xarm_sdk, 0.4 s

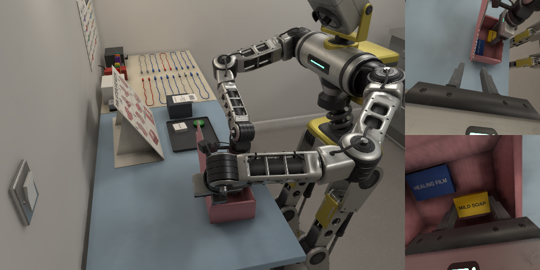R 409 34 24, 17 -3 -99, -15 -99 0, 69. L 541 249 204, -10 -60 -79, -99 14 2, 37. Base. Camera 744 890 789, -23 -82 -52, -96 29 -3
right.set_servo_cartesian([408.9, 34.0, 23.8, 179.9, -9.7, -8.3])
right.set_gripper_position(534)
left.set_servo_cartesian([541.2, 248.8, 204.3, 178.6, -37.8, -97.5])
left.set_gripper_position(286)
base.move(0.0, 0.0, 0.0)

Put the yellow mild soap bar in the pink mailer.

right.set_servo_cartesian([408.9, 34.2, 20.4, 179.9, -9.8, -8.3])
right.set_gripper_position(650)
left.set_servo_cartesian([541.2, 249.0, 204.4, 178.6, -37.8, -97.5])
base.move(0.1, -0.1, 0.0)
